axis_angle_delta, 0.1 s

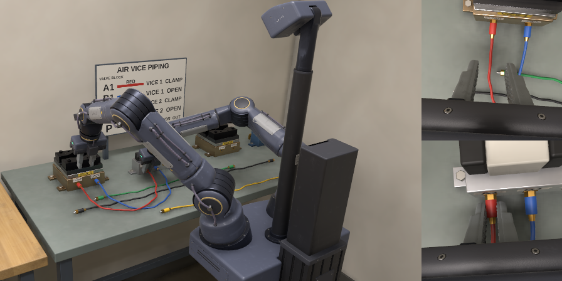R 616 111 33, 48 0 -88, 0 -100 0, 12. L 556 391 145, 34 0 -94, -1 -100 0, 32. Base. Camera -858 959 861, 73 -57 -38, -59 -80 7

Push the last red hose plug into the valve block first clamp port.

right position: -0.2 -0.1 0.1; rotation: -0.53 0.62 -0.58 0.4; gripper: 0.0
left position: -0.1 0.0 0.1
base: 0.0 0.0 0.0
